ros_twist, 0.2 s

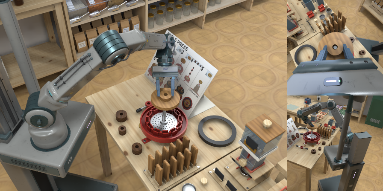R 491 275 1037, 20 -64 -74, -96 -29 0, 50. Base. Camera 647 -653 1936, -19 69 -70, 97 26 0

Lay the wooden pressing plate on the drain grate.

twist: {linear: {x: 0.001, y: -0.004, z: -0.135}, angular: {x: 0.00, y: 0.00, z: 0.00}}
gripper: {position: 0.040}
cmd_vel: {linear: {x: 0.000, y: 0.000}, angular: {z: 0.00}}
